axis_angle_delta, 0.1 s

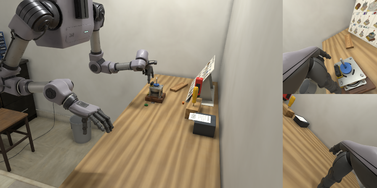R 323 -291 177, 35 -8 -93, 93 13 34, 96, tips 15 -12 123, 26 105 124, 5 106 125, -16 106 122, -40 102 103. L 337 433 150, 13 6 -99, 11 -99 -5, 62, tips 15 5 125, 25 -100 126, 5 -44 74, -11 -40 66, -27 -37 59. Base. Camera 698 -911 658, -27 87 -41, 95 31 3

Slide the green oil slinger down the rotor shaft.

right position: 0.0 0.0 0.0
left gripper: 7.1; thumb: 0.0 0.7 -0.1; index: 0.1 -0.5 -0.1; middle: 0.0 0.0 0.0; ring: 0.0 0.0 0.0; little: 0.0 0.0 0.0
base: 0.0 0.0 0.0
